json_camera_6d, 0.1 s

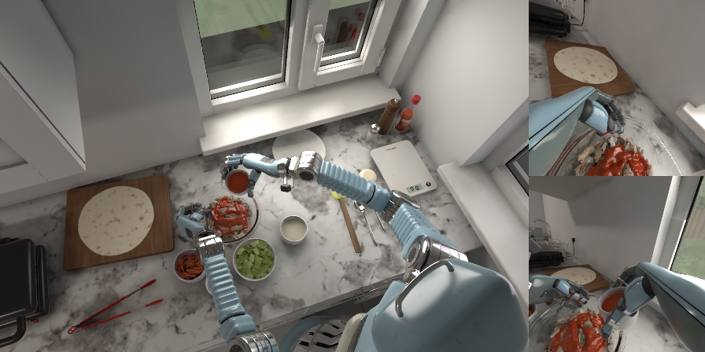R -84 23 1161, -40 73 55, -81 -57 17, 83, tips 16 36 129, 25 136 127, 6 135 128, -11 132 122, -28 131 106. L -213 107 1215, 43 -42 80, 89 2 -46, 1, tips 16 -81 124, 25 -97 126, 7 -101 127, -11 -101 122, -28 -99 106. Camera 1194, 1 -47 -88
{"right": {"position": [-0.084, 0.023, 1.161], "rotation": [-0.437, 0.380, -0.815, -0.806, -0.569, 0.166], "gripper": 0.083, "thumb": [0.016, 0.036, 0.129], "index": [0.025, 0.136, 0.127], "middle": [0.006, 0.135, 0.128], "ring": [-0.011, 0.132, 0.122], "little": [-0.028, 0.131, 0.106]}, "left": {"position": [-0.213, 0.107, 1.215], "rotation": [-0.178, -0.907, -0.381, 0.887, 0.020, -0.462], "gripper": 0.001, "thumb": [0.016, -0.081, 0.124], "index": [0.025, -0.097, 0.126], "middle": [0.007, -0.101, 0.127], "ring": [-0.011, -0.101, 0.122], "little": [-0.028, -0.099, 0.106]}}

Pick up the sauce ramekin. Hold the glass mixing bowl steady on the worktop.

{"right": {"position": [-0.088, 0.023, 1.163], "rotation": [-0.410, 0.521, -0.749, -0.854, -0.508, 0.114], "gripper": 0.068, "thumb": [0.016, 0.046, 0.130], "index": [0.024, 0.124, 0.127], "middle": [0.006, 0.129, 0.127], "ring": [-0.011, 0.130, 0.122], "little": [-0.028, 0.131, 0.106]}, "left": {"position": [-0.212, 0.107, 1.213], "rotation": [-0.178, -0.907, -0.381, 0.886, 0.021, -0.464], "gripper": 0.000, "thumb": [0.017, -0.088, 0.122], "index": [0.024, -0.092, 0.125], "middle": [0.006, -0.098, 0.126], "ring": [-0.011, -0.100, 0.122], "little": [-0.028, -0.099, 0.106]}}
